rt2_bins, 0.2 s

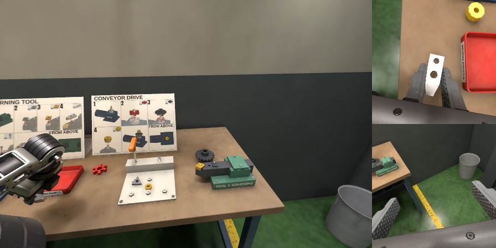R 165 -330 426, 85 23 -47, 32 -94 12, 110. L 112 618 89, -28 45 -85, 85 53 1, 22. Base. Head 36 26. Camera 114 54 494, 72 53 -44, 59 -81 0

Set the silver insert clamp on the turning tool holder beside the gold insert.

0 128 128 128 128 128 128 0 158 107 137 129 128 78 228 128 128 128 128 128
